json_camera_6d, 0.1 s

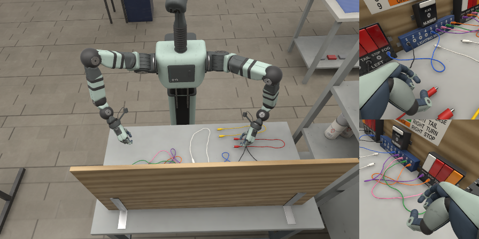R -265 110 1290, 43 43 79, 28 77 -57, 10, tips 14 24 91, 14 55 92, 5 37 62, -8 34 55. L 356 131 1369, -50 47 73, 10 -80 59, 10, tips 15 -23 90, 15 -55 91, 6 -37 62, -8 -34 56. Base. Camera 1247, -3 -59 -81
{"right": {"position": [-0.265, 0.110, 1.290], "rotation": [0.859, -0.466, -0.214, 0.277, 0.773, -0.570], "gripper": 0.010, "thumb": [0.014, 0.024, 0.091], "index": [0.014, 0.055, 0.092], "middle": [0.005, 0.037, 0.062], "ring": [-0.008, 0.034, 0.055]}, "left": {"position": [0.356, 0.131, 1.369], "rotation": [-0.861, -0.367, -0.352, 0.101, -0.801, 0.590], "gripper": 0.010, "thumb": [0.015, -0.023, 0.090], "index": [0.015, -0.055, 0.091], "middle": [0.006, -0.037, 0.062], "ring": [-0.008, -0.034, 0.056]}, "base": [0.000, 0.000, 0.000]}

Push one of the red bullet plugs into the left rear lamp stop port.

{"right": {"position": [-0.265, 0.110, 1.290], "rotation": [0.859, -0.466, -0.215, 0.277, 0.774, -0.569], "gripper": 0.010, "thumb": [0.014, 0.024, 0.091], "index": [0.014, 0.055, 0.092], "middle": [0.005, 0.037, 0.062], "ring": [-0.008, 0.034, 0.055]}, "left": {"position": [0.367, 0.145, 1.390], "rotation": [-0.865, -0.329, -0.379, 0.046, -0.804, 0.593], "gripper": 0.010, "thumb": [0.015, -0.023, 0.090], "index": [0.015, -0.055, 0.092], "middle": [0.006, -0.037, 0.062], "ring": [-0.008, -0.034, 0.056]}, "base": [0.000, 0.000, 0.000]}
